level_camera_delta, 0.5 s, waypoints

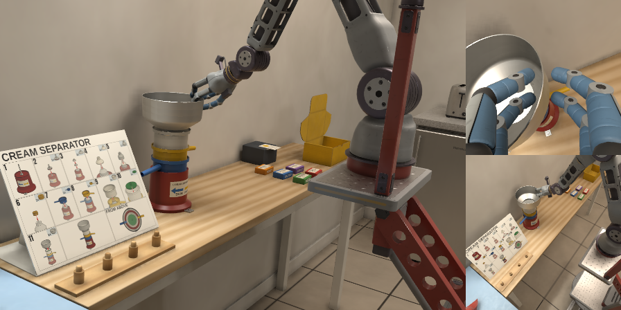R -84 282 1766, -61 61 50, 74 22 63, 20, tips 18 -18 146, 18 18 146, -18 18 147, -18 -19 147. Base. Camera 624, 2 25 97, 100 -8 0

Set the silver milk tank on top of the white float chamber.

R532439459500500500515t500491500i500509500m500509500r500492500 B500500500
